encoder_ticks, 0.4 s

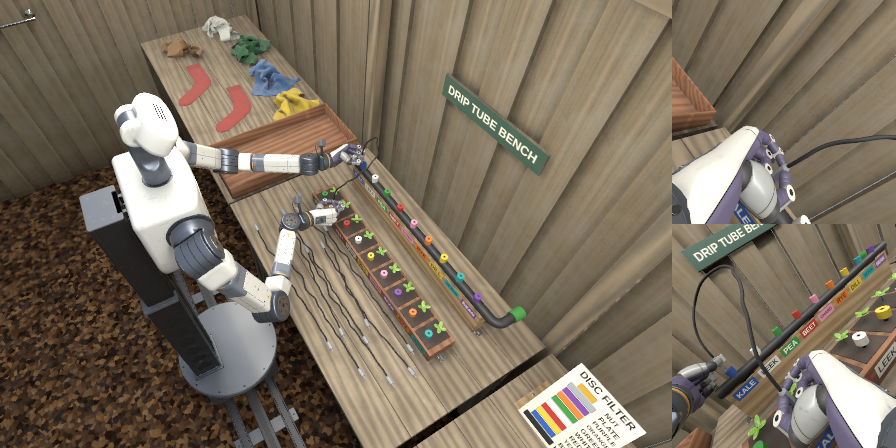R joints 20 13 -57 92 -49 -54 157, 592 30 935, 71 65 -28, 68 -74 1, 1, tips 17 35 106, 19 57 108, 6 45 63, -10 43 56, -22 42 51. L joints 38 20 -45 76 -27 -33 152, 765 106 1015, 73 -65 -19, -66 -75 3, 0, tips 18 -36 106, 19 -57 109, 6 -45 63, -10 -43 56, -22 -42 50. Torso joints 786. Base. Camera 95 -919 2204, 28 53 -80, 88 -48 -1
2277,2193,1395,3100,1493,1435,3831,1,17,35,106,19,57,108,6,45,63,-10,43,56,-22,42,51,2477,2272,1537,2915,1737,1670,3779,0,18,-36,106,19,-57,109,6,-45,63,-10,-43,56,-22,-42,50,786,0,0,2048

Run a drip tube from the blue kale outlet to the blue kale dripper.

2267,2180,1420,3071,1475,1469,3837,0,17,46,101,22,43,98,6,45,63,-11,44,55,-22,42,51,2465,2238,1587,2877,1727,1706,3737,0,20,-49,99,22,-44,100,6,-45,63,-10,-43,55,-22,-42,50,786,0,0,2048
